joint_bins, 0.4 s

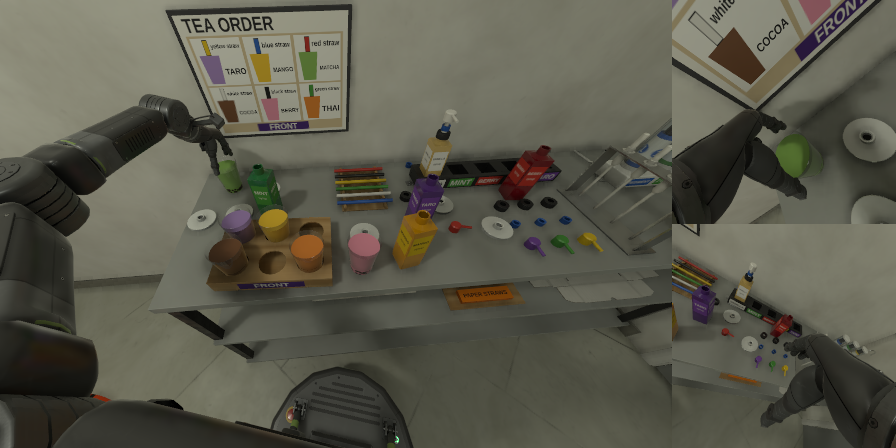R joints 22 107 15 107 104 -81 21, 383 -430 366, 0 0 -100, 100 0 0, 96, tips 15 -12 123, 21 106 124, 4 106 125, -13 107 122, -28 104 102. L joints 96 52 -95 53 85 -51 14, 659 489 116, 0 0 -100, -99 -17 0, 94, tips 15 9 124, 24 -99 126, 6 -102 126, -10 -41 66, -21 -40 59. Torso joints 246. Base. Head 10 45. Camera 112 14 531, 63 12 -76, 17 -98 -1

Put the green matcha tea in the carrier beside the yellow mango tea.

128 128 128 128 128 128 128 255 128 128 128 128 128 128 128 128 128 128 128 128 128 128 128 123 128 129 128 127 133 129 250 128 128 128 128 128 128 128 128 128 128 128 128 128 128 128 128 128 128 128 128 128
